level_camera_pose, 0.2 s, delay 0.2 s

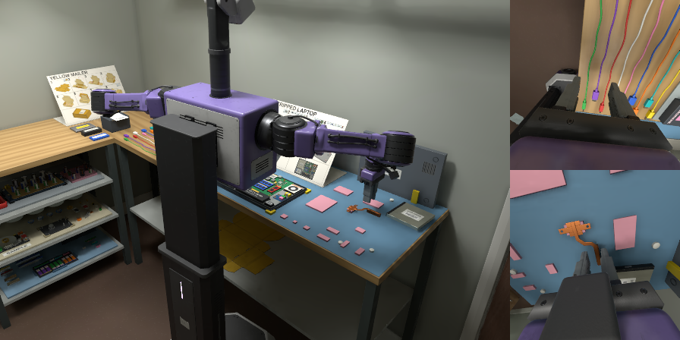R 436 776 1321, 0 100 1, 69 0 72, 23. L -384 758 1747, 0 100 0, 70 0 72, 52. Base. Camera 840, 0 45 89, 100 -1 0
R609694580500600501569500572023 L404690687500600500570500572052 B500500500

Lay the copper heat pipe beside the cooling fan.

R611697579
